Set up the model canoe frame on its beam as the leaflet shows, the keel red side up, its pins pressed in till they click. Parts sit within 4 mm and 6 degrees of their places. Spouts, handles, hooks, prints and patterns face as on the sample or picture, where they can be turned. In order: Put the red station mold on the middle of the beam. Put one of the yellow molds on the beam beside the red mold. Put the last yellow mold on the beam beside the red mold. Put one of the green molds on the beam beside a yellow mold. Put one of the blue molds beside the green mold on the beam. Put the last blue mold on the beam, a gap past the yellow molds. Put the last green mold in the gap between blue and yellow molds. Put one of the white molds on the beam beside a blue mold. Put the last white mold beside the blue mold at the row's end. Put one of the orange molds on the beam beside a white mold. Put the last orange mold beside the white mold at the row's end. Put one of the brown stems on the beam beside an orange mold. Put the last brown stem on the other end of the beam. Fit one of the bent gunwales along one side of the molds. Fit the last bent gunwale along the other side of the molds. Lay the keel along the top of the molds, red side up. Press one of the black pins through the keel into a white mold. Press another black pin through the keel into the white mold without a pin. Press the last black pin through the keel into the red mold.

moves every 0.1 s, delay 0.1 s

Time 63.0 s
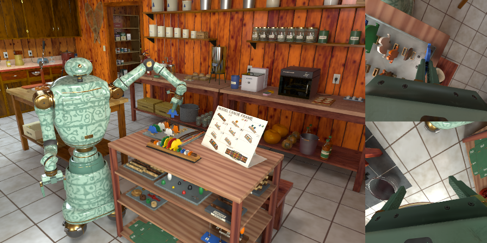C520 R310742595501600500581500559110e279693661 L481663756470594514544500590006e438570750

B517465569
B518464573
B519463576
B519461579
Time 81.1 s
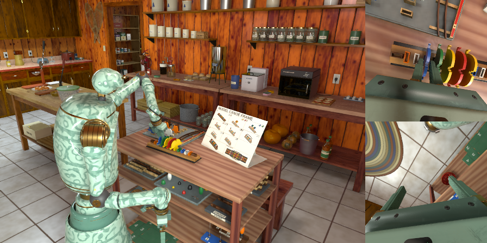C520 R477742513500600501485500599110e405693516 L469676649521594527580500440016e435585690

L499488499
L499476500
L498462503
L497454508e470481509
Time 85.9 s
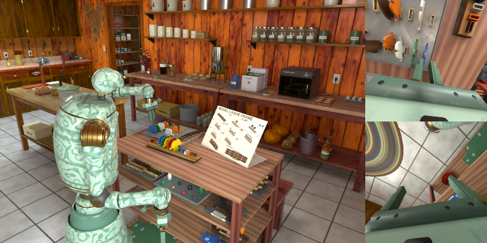C520 R477742513500600500485500599110e405693516 L447664707513599490437500422016e368615710

hold
hold
L500505500
L500511500499501500500
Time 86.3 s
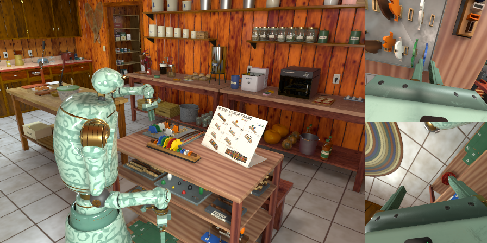C520 R477742513500600501485500599110e405693516 L447664707513599490437500422016e368615710

L500511500
L500508500
L500505500500500499500
L500504500
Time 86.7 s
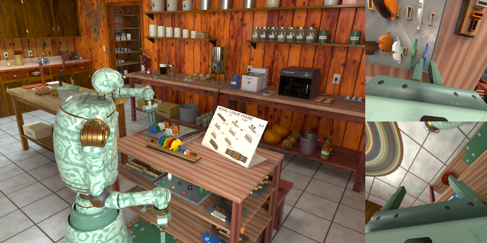C520 R477742513500600501485500599110e405693516 L447669707513599489437500423016e368615710

hold
hold
L500500500
hold
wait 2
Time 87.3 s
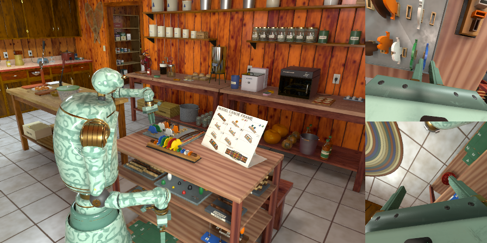C520 R477742513500600501485500599110e405693516 L447670707514598489437500423016e368615710

L499506502500499500500
L499513503501499501500
L499518502501499501500
L499519500
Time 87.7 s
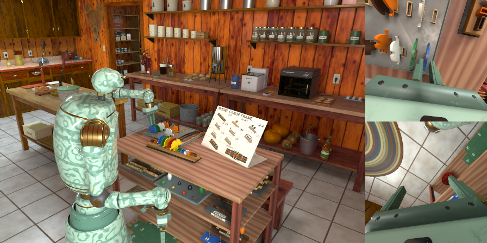C520 R477742513500600501485500599110e405693516 L447674708513599490437500422016e368615710

L499515500
L500510500
L500506500
L500503499
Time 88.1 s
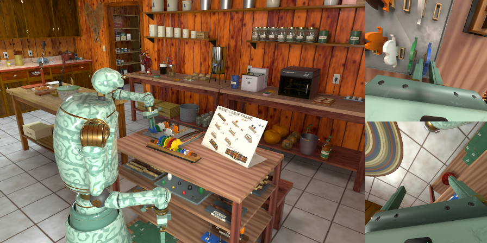C520 R477742513500600501485500599110e405693516 L447680708513599490438500422016e368615711

hold
hold
L499499500500500500484
hold
L500500500
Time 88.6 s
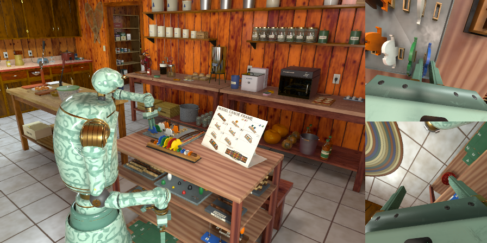C520 R477742513500600501485500599110e405693516 L447680708513599490438500422016e369615711

L500500500
hold
hold
L500490500
L501481499
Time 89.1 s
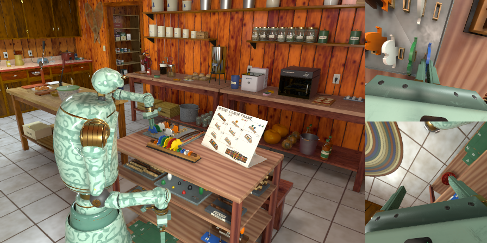C520 R477742513500600500485500599110e405693516 L447679708513599490438500422006e368615711

L509479493500501500500
L519482485500503500500
L530485477500510500500
L538488470500516500500
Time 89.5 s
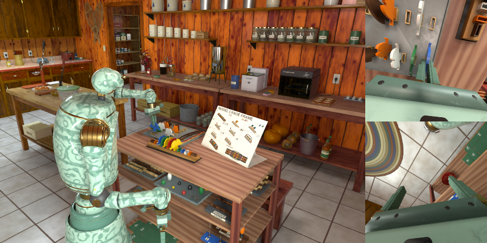C520 R477742513500600500485500599110e405693516 L453671703513599489435500424006e372615711

L540489466500521500500
L539489465500525499500
L537488464499526499500
L535487462499526500500
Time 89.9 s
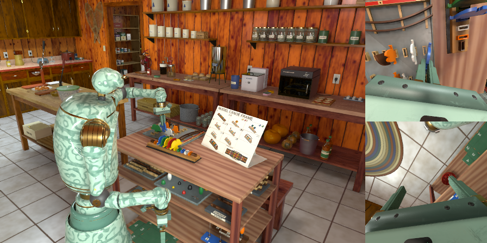C520 R477742513500600500485500599110e405693516 L472666687508599485411500455006e398615712

L533487461500526500500e548493490
L531487459500526500500
L528486457500526500500
L525486456500525499500
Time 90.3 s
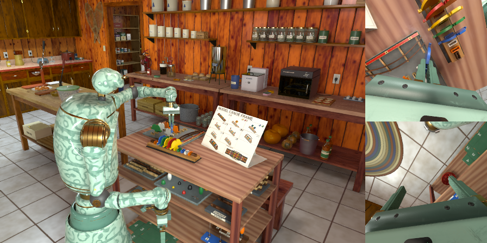C520 R477742513500600500485500599110e405693516 L485661671501599484401499488006e415612708

L522486455499525499500
L520487453499526500500
L518491452500526500500
L517495451500525500500
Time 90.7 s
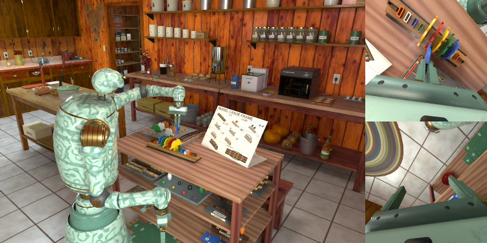C520 R477742513500600500485500599110e405693516 L495655648494599484405499532006e438607695

L515500450500523500500
L513507452500520500500
L510517460499513499500
L507523471499506499500
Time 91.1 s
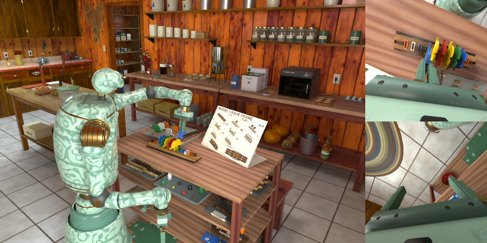C520 R477743513500600501485500599110e405693516 L501659628489599487419499558006e451607681

L504522485
L501517496
L499511500
L499506501
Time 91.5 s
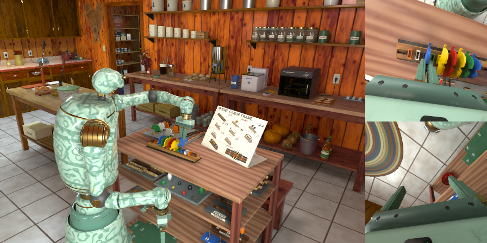C520 R477742513500600501485500599110e405693516 L502666624490599487420500559006e453611678

L500503500
L500502500
hold
hold
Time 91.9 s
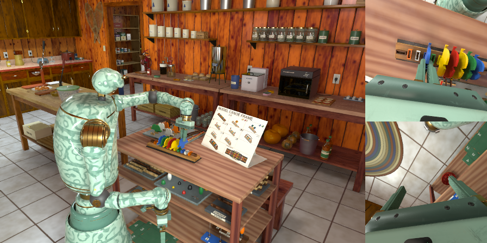C520 R477742513500600501485500599110e405693516 L503668624490599487420500559006e453612678

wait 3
L500501502
L500503503
L500504502500499499500
L500504500
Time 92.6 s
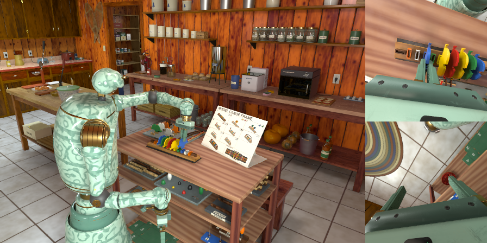C520 R477742513500600501485500599110e405693516 L503669625490599487419500559006e453613679

L500505499
L500505500
L499505500
L499505500
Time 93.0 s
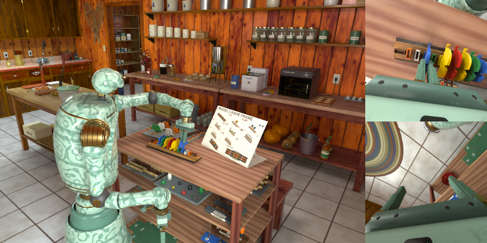C520 R477742513500600501485500599110e405693516 L503671625491599487419500559006e453614679

L499505500
L500505500
L500504500
L500504500
